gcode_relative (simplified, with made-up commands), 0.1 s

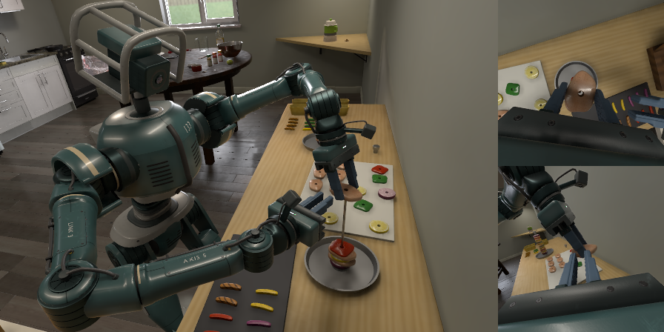R 528 61 283, 16 99 -3, 99 -16 -1, 14. L 544 152 262, 34 -6 -94, -18 -98 0, 51. Base. Camera 764 -464 704, -56 67 -50, 80 60 -9

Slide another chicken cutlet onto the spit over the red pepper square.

T2 G91 G1 X0.3 Y0.7 Z-0.3 A0.0 B0.0 C0.0 S49.6
